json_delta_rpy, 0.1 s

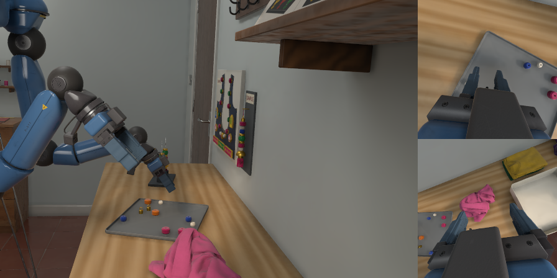R 536 -230 316, 70 0 -71, 0 -100 0, 94. L 554 326 89, 56 11 -82, 19 -98 -1, 35. Camera 720 -1113 515, -2 99 -16, 100 3 5

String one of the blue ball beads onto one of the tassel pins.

{"left": {"position": {"x": 12.0, "y": -20.5, "z": -4.0}, "rotation": {"roll": 0.0, "pitch": -0.3, "yaw": -0.6}}}
